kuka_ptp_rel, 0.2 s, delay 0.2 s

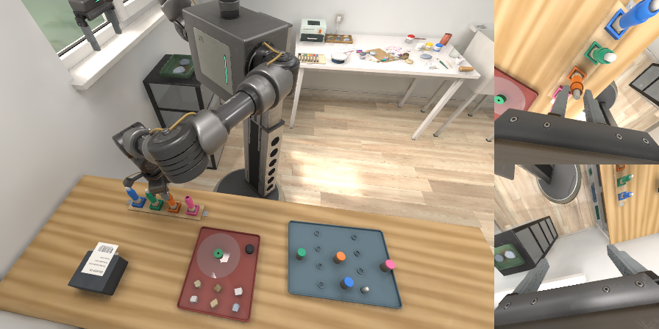R joints 158 25 -121 116 -74 54 -139, 390 -228 1351, 1 -9 -100, 79 61 -5, 110. L joints 91 17 -112 100 -68 -3 -31, 492 130 931, 0 0 -100, -40 -92 0, 28. Torso joints 825. Base. Camera 522 675 1646, -39 -50 -78, -78 63 -2

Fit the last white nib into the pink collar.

R: PTP_REL {A1 0.08, A2 0.04, A3 0.06, A4 0.09, A5 -0.01, A6 0.05, A7 0.07}
L: PTP_REL {A1 2.75, A2 0.87, A3 0.03, A4 2.62, A5 -0.43, A6 1.75, A7 1.59}
